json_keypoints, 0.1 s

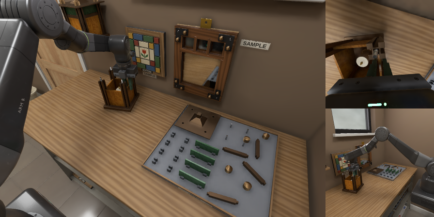R 721 186 108, 0 0 -100, 31 -95 1, 16. Base. Camera 186 -351 596, 64 40 -66, 51 -86 -3
{"arm": {"points": [720.7, 186.9, 227.6, 715.4, 203.6, 107.5, 726.7, 169.0, 107.7]}, "base": [0.0, 0.0, 0.000]}

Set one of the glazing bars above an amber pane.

{"arm": {"points": [720.3, 186.2, 235.5, 715.0, 202.9, 115.4, 726.2, 168.3, 115.6]}}
